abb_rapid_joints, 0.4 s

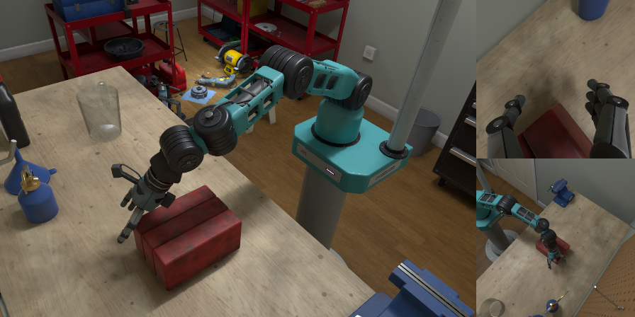R joints -10 57 55 23 36 120, 769 26 90, 52 -23 -82, -59 -80 -15, 90, tips 0 -53 122, 19 51 123, 0 51 123, -19 51 123. Camera 955 619 773, -49 -59 -64, -79 61 4
MoveAbsJ [-9.9,57.4,54.6,23.2,35.8,119.8], vmax, fine, tool0;
g_MoveTo 89.5;
Set_thumb [0.0,-52.9,121.9];
Set_index [19.3,51.4,123.5];
Set_middle [0.0,51.4,123.5];
Set_ring [-19.3,51.4,123.5];

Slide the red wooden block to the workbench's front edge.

MoveAbsJ [-11.8,55.5,61.9,22.7,31.0,123.0], vmax, fine, tool0;
g_MoveTo 88.8;
Set_thumb [0.0,-52.5,122.0];
Set_index [19.3,51.5,123.5];
Set_middle [0.0,51.5,123.5];
Set_ring [-19.3,51.5,123.5];
